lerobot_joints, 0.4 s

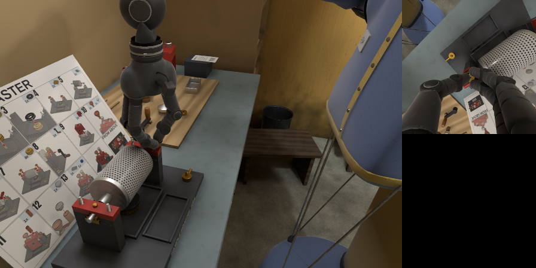R joints 109 4 -99 106 -78 16 150, 602 188 952, 0 -1 -100, 73 68 -1, 0, tips 0 -9 173, 15 9 177, -15 13 177. Torso joints 605. Camera 420 673 1293, 13 -83 -55, -98 -18 3
{"j1.pos": 108.7, "j2.pos": 3.5, "j3.pos": -98.6, "j4.pos": 106.0, "j5.pos": -78.2, "j6.pos": 16.0, "j7.pos": 149.6, "grip.pos": 0, "thumb_x.pos": 0.0, "thumb_y.pos": -9.5, "thumb_z.pos": 173.2, "index_x.pos": 15.2, "index_y.pos": 8.9, "index_z.pos": 176.5, "middle_x.pos": -15.2, "middle_y.pos": 13.4, "middle_z.pos": 177.1, "t1.pos": 604.8}

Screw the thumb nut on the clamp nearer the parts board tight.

{"j1.pos": 111.7, "j2.pos": 3.2, "j3.pos": -101.5, "j4.pos": 106.6, "j5.pos": -74.5, "j6.pos": 17.7, "j7.pos": 145.9, "grip.pos": 0, "thumb_x.pos": 0.0, "thumb_y.pos": -1.9, "thumb_z.pos": 168.7, "index_x.pos": 15.2, "index_y.pos": 3.4, "index_z.pos": 172.0, "middle_x.pos": -15.2, "middle_y.pos": 4.9, "middle_z.pos": 172.6, "t1.pos": 605.1}
